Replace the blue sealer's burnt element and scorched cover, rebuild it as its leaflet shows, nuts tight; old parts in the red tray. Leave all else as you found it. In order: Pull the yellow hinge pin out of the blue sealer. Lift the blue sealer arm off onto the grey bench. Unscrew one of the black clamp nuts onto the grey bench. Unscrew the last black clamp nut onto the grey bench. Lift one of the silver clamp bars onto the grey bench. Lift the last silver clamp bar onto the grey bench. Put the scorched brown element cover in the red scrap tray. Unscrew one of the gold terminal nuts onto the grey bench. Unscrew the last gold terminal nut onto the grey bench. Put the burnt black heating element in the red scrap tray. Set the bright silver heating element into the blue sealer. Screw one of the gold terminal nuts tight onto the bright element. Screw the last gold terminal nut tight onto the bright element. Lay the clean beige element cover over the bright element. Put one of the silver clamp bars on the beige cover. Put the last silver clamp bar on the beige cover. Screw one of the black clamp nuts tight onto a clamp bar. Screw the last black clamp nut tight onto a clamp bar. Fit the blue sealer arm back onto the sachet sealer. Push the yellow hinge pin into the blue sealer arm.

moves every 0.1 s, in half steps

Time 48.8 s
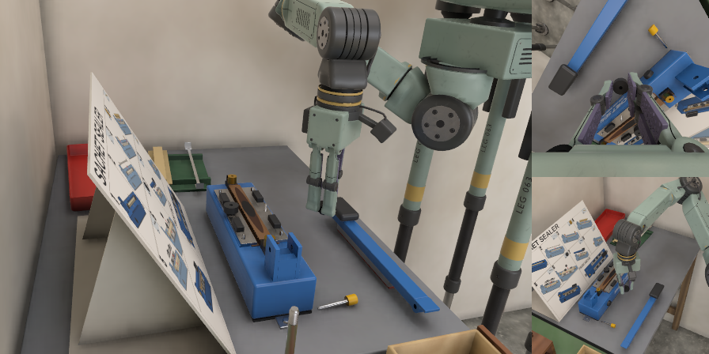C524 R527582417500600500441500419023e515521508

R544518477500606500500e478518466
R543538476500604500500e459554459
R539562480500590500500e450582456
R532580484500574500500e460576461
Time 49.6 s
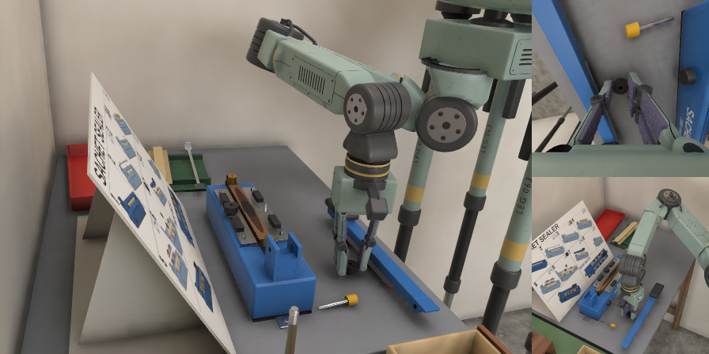C524 R538604412500600501400500494023e504538495

R500508500
hold
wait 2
R499500501500502500510
R499500501500502500508
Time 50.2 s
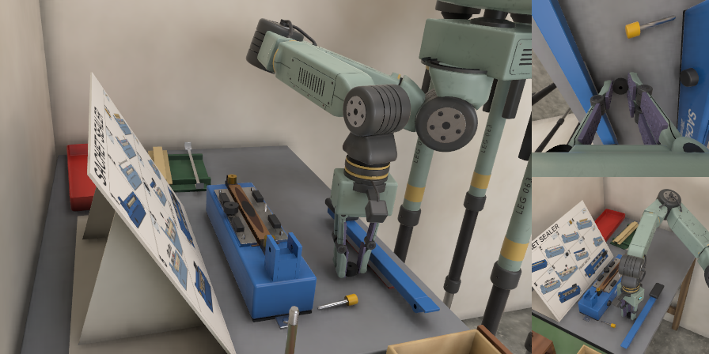C524 R538605412500600500400500494024e504538495

hold
hold
R500492500
R500478500
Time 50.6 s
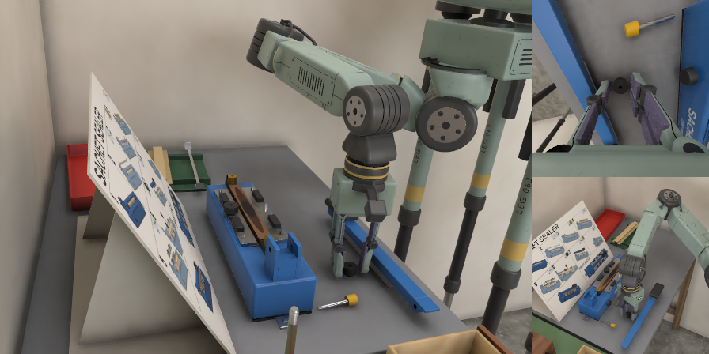C524 R538605412500600500400500494031e504538495

R494456500500508500500
R486432502500524500500
R472420508500548500500e515470524
R454422513500576500500e513484529
